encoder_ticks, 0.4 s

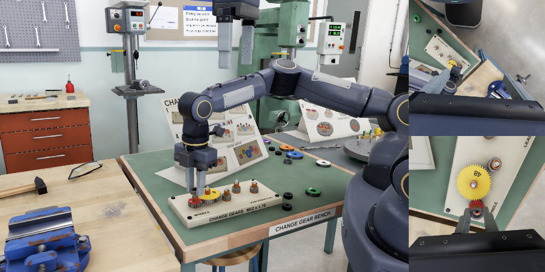R joints -8 77 50 62 -67 80 -14, 542 83 73, 0 0 -100, -96 27 0, 25. L joints -21 9 1 78 -19 100 20, 402 194 417, 0 0 -100, 0 100 0, 110. Torso joints 576. Base. Camera 206 764 449, 40 -87 -29, -91 -42 1
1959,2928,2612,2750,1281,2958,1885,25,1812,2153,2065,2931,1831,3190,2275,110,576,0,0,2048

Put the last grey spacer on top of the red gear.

1962,2941,2601,2751,1275,2941,1887,0,1812,2153,2065,2931,1831,3190,2275,110,576,0,0,2048
